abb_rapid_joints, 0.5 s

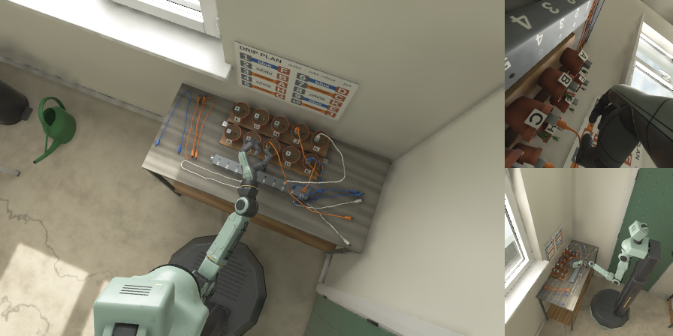R joints 9 -8 114 57 -30 -139, 651 -19 158, 93 -36 -7, 37 93 6, 13, tips 22 34 128, 24 79 130, 8 53 90, -13 48 79. Torso joints 584. Base. Camera 231 -148 1519, 22 10 -97, 38 -92 0
MoveAbsJ [9.2,-8.2,114.1,57.4,-29.7,-138.7], vmax, fine, tool0;
g_MoveTo 12.5;
Set_thumb [22.4,34.1,128.4];
Set_index [23.5,78.9,130.3];
Set_middle [8.3,52.7,89.6];
Set_ring [-13.5,48.0,79.5];
Set_torso [583.9];
Set_base [0.0,0.0,0.0];

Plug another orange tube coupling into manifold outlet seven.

MoveAbsJ [9.1,-8.3,114.0,57.5,-29.6,-138.9], vmax, fine, tool0;
Set_thumb [22.4,33.9,128.4];
Set_index [23.1,78.2,130.1];
Set_middle [8.3,52.8,89.4];
Set_ring [-13.5,48.2,79.0];
Set_torso [593.6];
